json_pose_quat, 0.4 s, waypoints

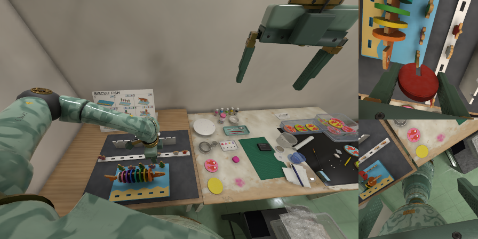R 398 -105 594, 0 0 -100, 0 -100 0, 110. L 348 210 181, 1 1 -100, 94 34 2, 52. Base. Camera 105 21 722, 67 18 -71, 26 -96 0
{"right": {"position": [0.398, -0.105, 0.594], "rotation": [0.000, -1.000, 0.000, 0.002], "gripper": 0.110}, "left": {"position": [0.348, 0.210, 0.181], "rotation": [0.004, 0.575, 0.818, 0.006], "gripper": 0.052}, "base": [0.000, 0.000, 0.000]}

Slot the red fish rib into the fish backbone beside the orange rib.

{"right": {"rotation": [0.000, -1.000, 0.000, 0.001]}, "left": {"position": [0.289, 0.202, 0.174], "rotation": [0.001, 0.576, 0.818, 0.003], "gripper": 0.050}}
